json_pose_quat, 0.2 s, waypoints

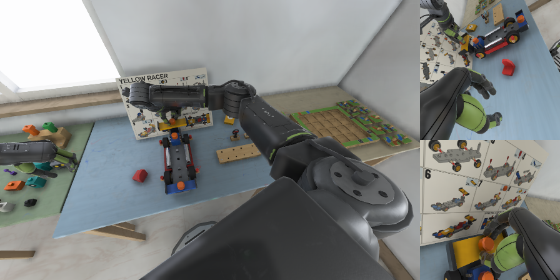R 584 -139 138, 0 0 -100, 53 -85 0, 27, tips 15 26 124, 24 68 125, 7 68 125, -10 43 56, -22 42 51. L 505 252 178, 0 1 -100, -2 100 1, 33, tips 16 -23 124, 24 -70 126, 6 -71 125, -10 -41 66, -21 -39 59. Base. Camera 88 -38 589, 53 -33 -78, -53 -85 0
{"right": {"position": [0.584, -0.139, 0.138], "rotation": [0.002, -0.962, -0.274, -0.001], "gripper": 0.027, "thumb": [0.015, 0.026, 0.124], "index": [0.024, 0.068, 0.125], "middle": [0.007, 0.068, 0.125], "ring": [-0.010, 0.043, 0.056], "little": [-0.022, 0.042, 0.051]}, "left": {"position": [0.505, 0.252, 0.178], "rotation": [0.000, -0.011, 1.000, 0.003], "gripper": 0.033, "thumb": [0.016, -0.023, 0.124], "index": [0.024, -0.070, 0.126], "middle": [0.006, -0.071, 0.125], "ring": [-0.010, -0.041, 0.066], "little": [-0.021, -0.039, 0.059]}, "base": [0.000, 0.000, 0.000]}

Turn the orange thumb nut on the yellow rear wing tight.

{"right": {"position": [0.581, -0.141, 0.137], "rotation": [0.003, -0.782, -0.623, 0.004], "gripper": 0.033, "thumb": [0.015, 0.023, 0.124], "index": [0.023, 0.071, 0.125], "middle": [0.006, 0.070, 0.125], "ring": [-0.009, 0.040, 0.061], "little": [-0.021, 0.039, 0.055]}, "left": {"position": [0.505, 0.252, 0.179], "rotation": [-0.001, -0.010, 1.000, 0.003]}}
